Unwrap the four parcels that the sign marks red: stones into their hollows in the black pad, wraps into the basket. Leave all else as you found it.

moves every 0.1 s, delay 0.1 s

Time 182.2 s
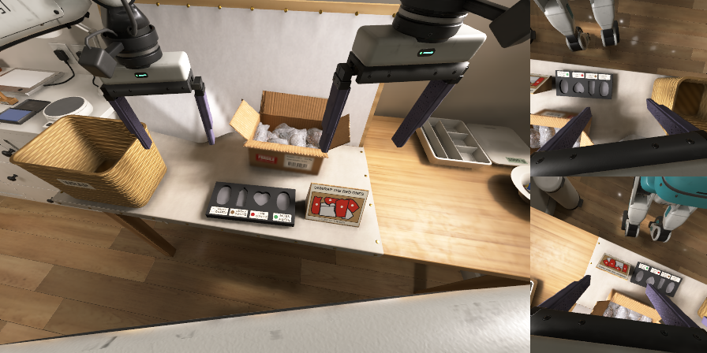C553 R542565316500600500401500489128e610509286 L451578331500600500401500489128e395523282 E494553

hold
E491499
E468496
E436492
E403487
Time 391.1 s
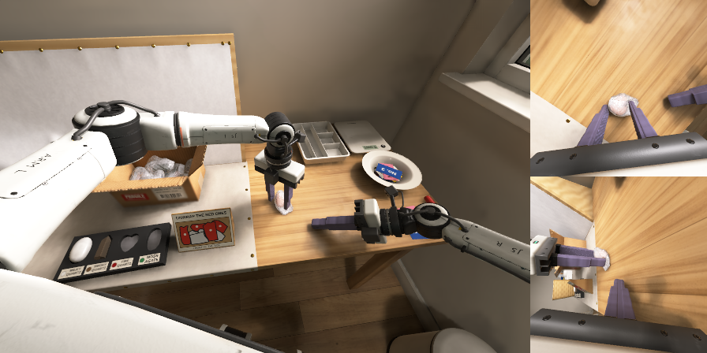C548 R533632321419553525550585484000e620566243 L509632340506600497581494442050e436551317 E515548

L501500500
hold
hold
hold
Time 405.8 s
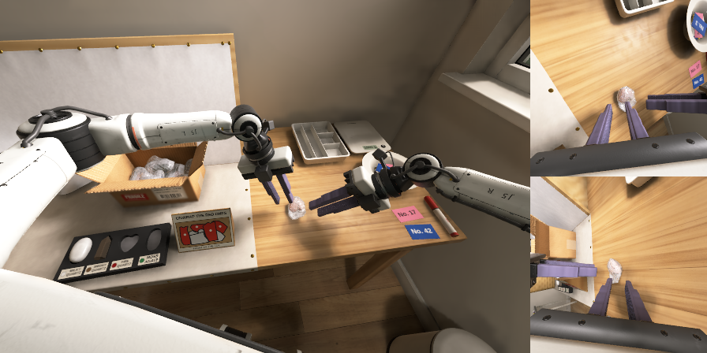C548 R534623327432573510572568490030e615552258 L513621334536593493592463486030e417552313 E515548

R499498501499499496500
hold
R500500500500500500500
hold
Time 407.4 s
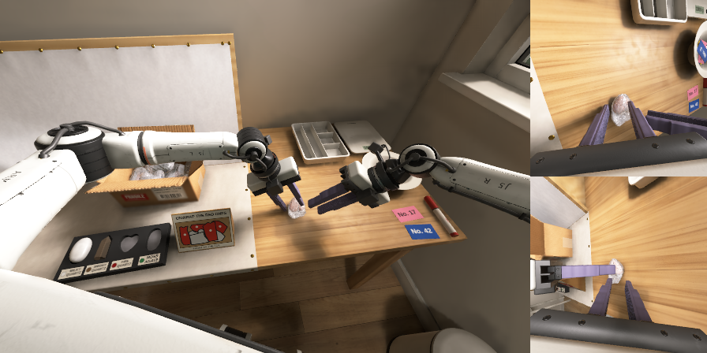C548 R533622328436577508576564490030e614550261 L520630335543590503590456508044e419558312 E515548

L498513498500500501487
R500501500 L497513498499500501500
L496514498499500500487
L494514497499500499500
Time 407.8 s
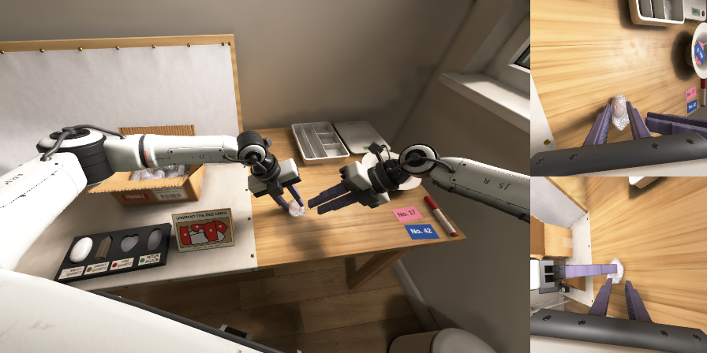C548 R533622328436577508576564491030e614550261 L521630336546589505588454508035e419559312 E515548

L493514497499500498490
L493513497499500497490
L492512498499500497490
L492512498499500497500
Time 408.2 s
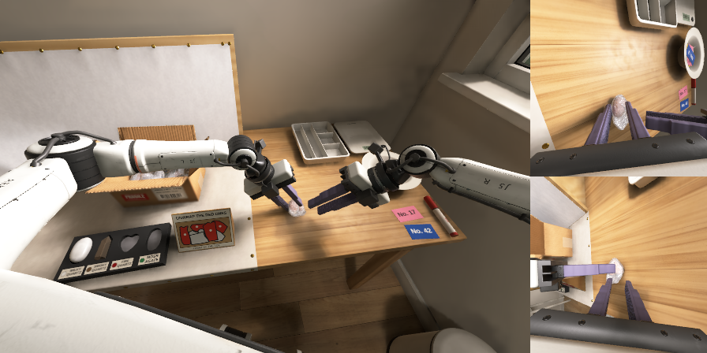C548 R533622328436577508576564490030e614550261 L521630336554584506584446507032e414561310 E515548

L492512498499501498500
hold
L493512498498500503500
hold
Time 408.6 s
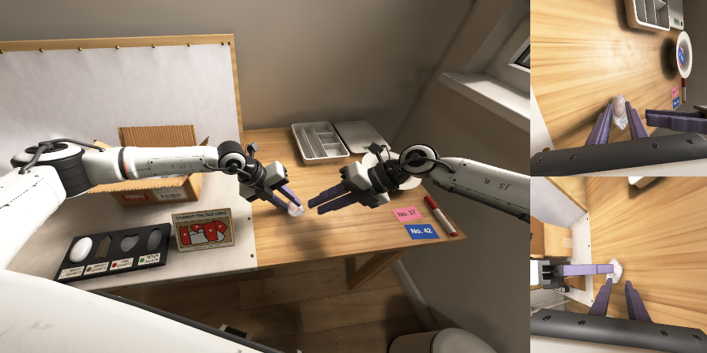C548 R533622328436577508576564490030e614550261 L520630336561579505579439506031e409563307 E515548

hold
R508499503501499505506 L498505499499500503500e503496503
R517497506501499511500 L504499500499500501500
R522496507501499513500 L512495501500500497500
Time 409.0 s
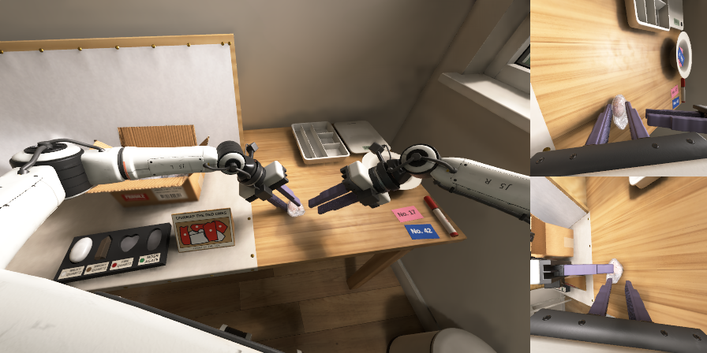C548 R535621328434575508574566491030e615551260 L520630336561579505579439507031e409562308 E515548

R521495506502498512500 L518492501500500493490
R520495506502498512500 L520491502501500492490
R519496506501499511500 L518491502501500492490
R511498504501499507500 L511495501500500495490
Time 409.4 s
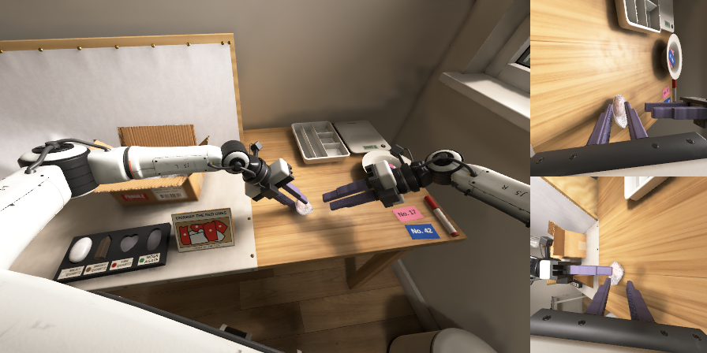C548 R544619331421561508560580494036e615558256 L526627336567574505574433507026e412564308 E515548

L503498500500500498490
L500499500501500499490
L500500500500500499490
L500500500500500500490
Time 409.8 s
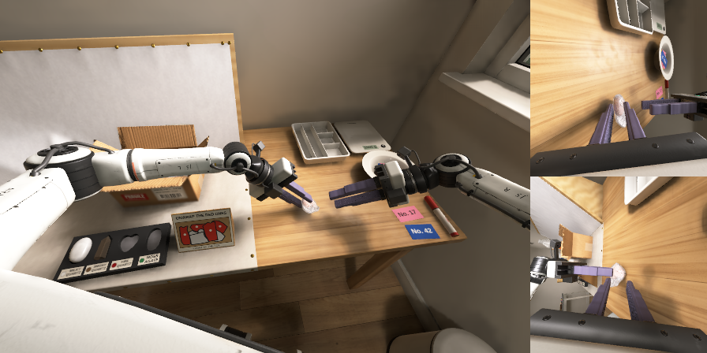C548 R547619332417555507555583496036e614560256 L529626336570571506571430506024e412565308 E515548

hold
L500500500
hold
hold
hold
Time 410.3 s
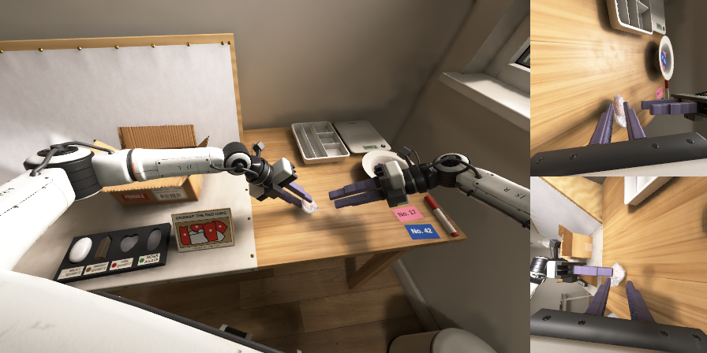C548 R547619332417556507555583496036e614560256 L529626336570571506571430506023e412565308 E515548

R502501501499499496494 L508502500
R504502503499498491500 L516504501
R504503504499497488500 L517507501
R504504504500496487500 L514509501
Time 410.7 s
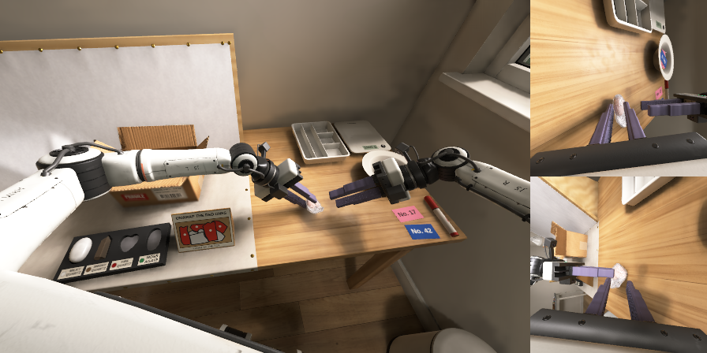C548 R548619333422563505563578496036e614558258 L534627336570571505571430506023e415566308 E515548

R504503504500496487500 L506510501
R504503505499496486500 L496511500
R502503505499496486500 L490513499
R500504504500496486500 L488514499
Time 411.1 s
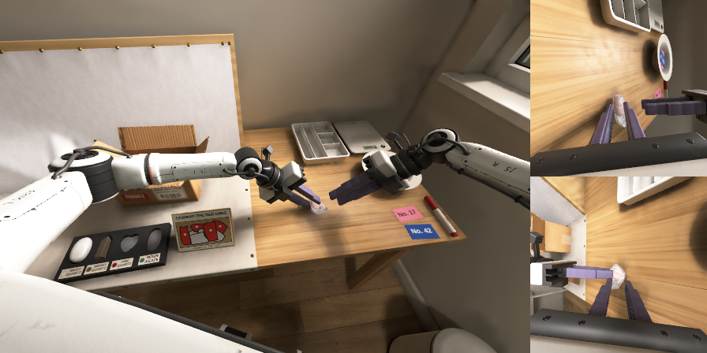C548 R549621335437577500577563500030e611552263 L536629337572569506569428505023e418568309 E515548

R496504503500497487500 L487515499
R492504503500497488500 L487516499
R491504503500497488500 L489516498
R491503503501497489500
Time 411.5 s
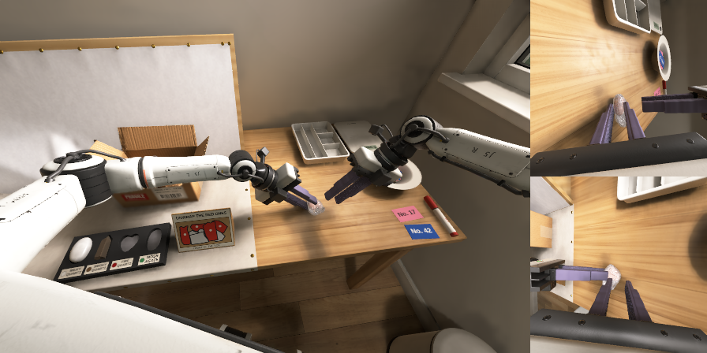C548 R547622336453588498588547505030e606547269 L534629337574567506567426505023e415569307 E515548

R491503502501497491500
R492503501500498492500e488489510
hold
hold
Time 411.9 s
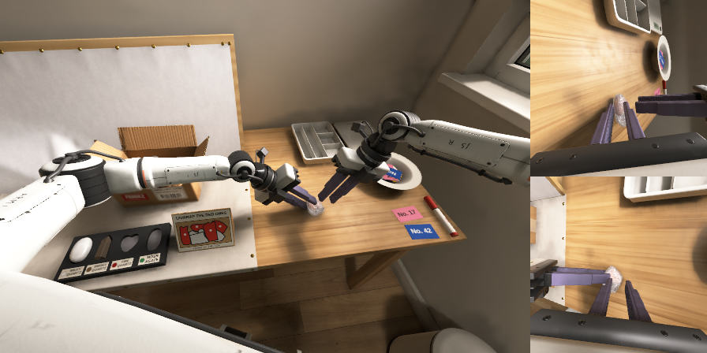C548 R544623337465594497593535508030e601542274 L534629337574567507567426505023e415569307 E515548

R501501501500500500500
hold
R500501501
R501506502500500498500
R502512503500500496500
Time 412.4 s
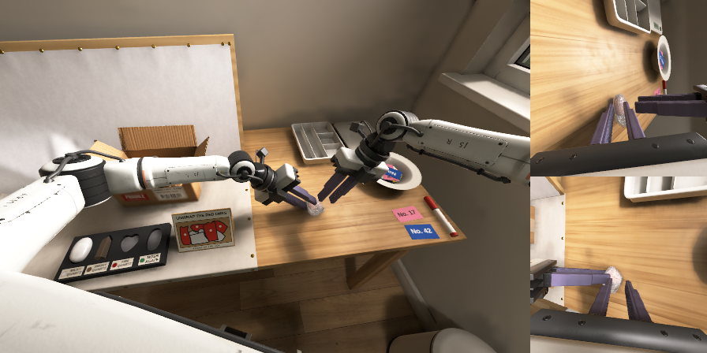C548 R544624337466594497594534508030e600542274 L534629337574567507567426505023e415569307 E515548

R500514503
R499513502
R500514501 L493514499
R500514500
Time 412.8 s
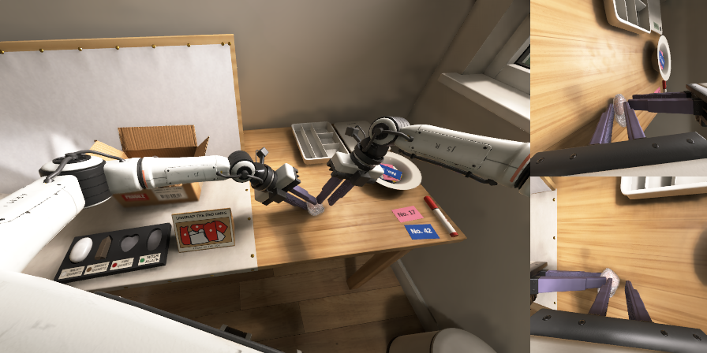C548 R544629338469595497595531508030e598544276 L534629337574567507567426505023e415569307 E515548

R500515500 L493512498
R500519500 L493511498
R501521499 L492510498498500505500
R502521499 L491510498
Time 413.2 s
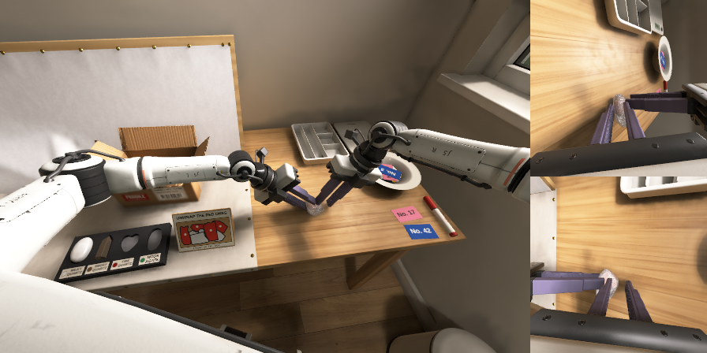C548 R543630339467594498594533509031e598545276 L533630338573568507568427505023e415569308 E515548

R503521499 L490509498
R504521498 L489509497
L488509497
R507520498 L488509497
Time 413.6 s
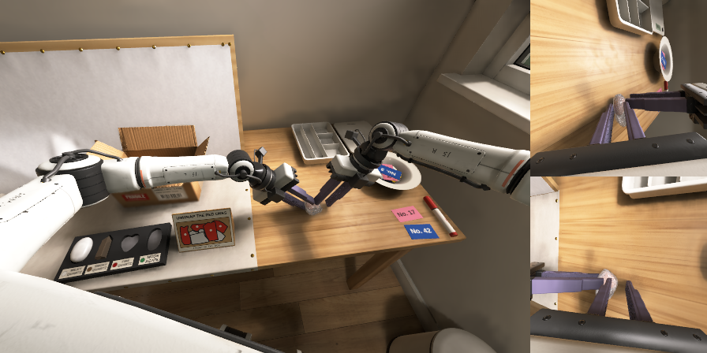C548 R543631339465593498593535509032e598546276 L532629337572569507568427506023e414568308 E515548

L487509498
R509520499 L486510498
R509519498 L486510498
R510518498 L487510498
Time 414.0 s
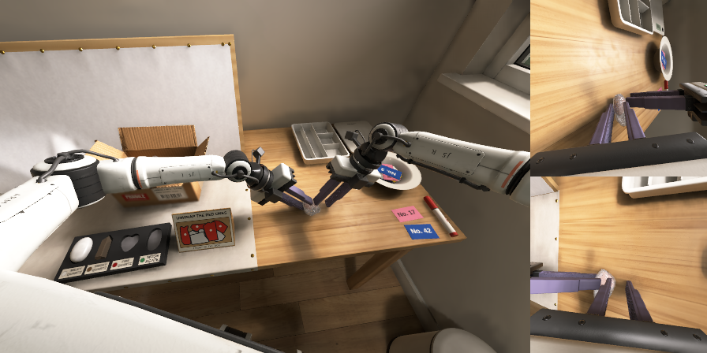C548 R542631339464593498593536509033e598547276 L530629337573568507568427506023e412568307 E515548

L488511499
L490512499
R504513498 L493512499
L495511499
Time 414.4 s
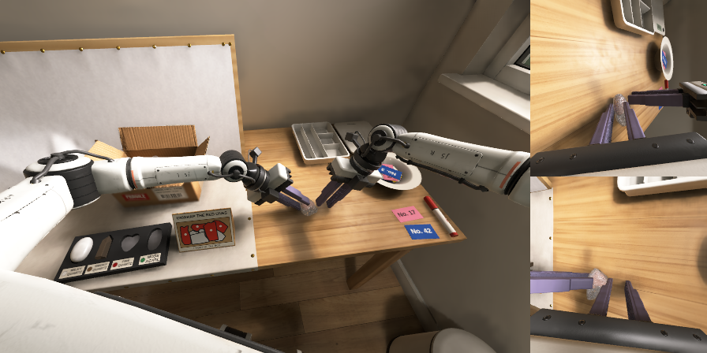C548 R544632339467595498594533508029e598547276 L528629337573568507568427506023e411568306 E515548

hold
hold
R509500499499500502516 L497506499
R514487499499500506500 L499500498499500503500
